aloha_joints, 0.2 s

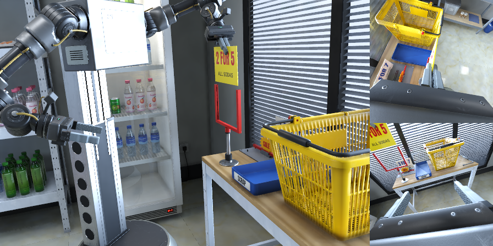R joints -36 43 36 109 -50 22 -146, 371 -446 273, 73 61 -30, 64 -77 2, 110. L joints 117 39 -113 124 -41 -15 -50, 552 123 474, 51 -47 -72, -68 -73 -1, 2. Torso joints 854. Base. Camera 1030 -1082 505, -48 84 -24, 87 48 -6
[2.038, 0.676, -1.975, 2.171, -0.713, -0.270, -0.873, 0.02, -0.632, 0.759, 0.627, 1.906, -0.866, 0.390, -2.540, 1.00, 0.854, 0.000, 0.000, 0.000]

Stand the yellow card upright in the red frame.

[2.029, 0.677, -1.977, 2.168, -0.709, -0.277, -0.882, 0.00, -0.632, 0.759, 0.626, 1.907, -0.865, 0.389, -2.540, 1.00, 0.854, 0.000, 0.000, 0.000]
